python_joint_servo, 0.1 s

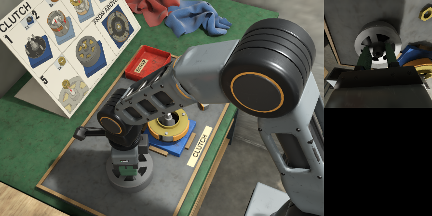R joints 2 23 117 0 40 -29, 462 -12 59, 0 0 -100, 45 -89 0, 37. Torso joints 470. Base. Camera 180 355 822, 29 -56 -78, -90 -44 -2
arm.servo_j([0.029, 0.398, 2.035, 0.000, 0.705, -0.497])
arm.gripper.move(0.037)
torso.move(0.470)
base.move(0.000, 0.000, 0.000)

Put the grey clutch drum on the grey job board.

arm.gripper.move(0.042)
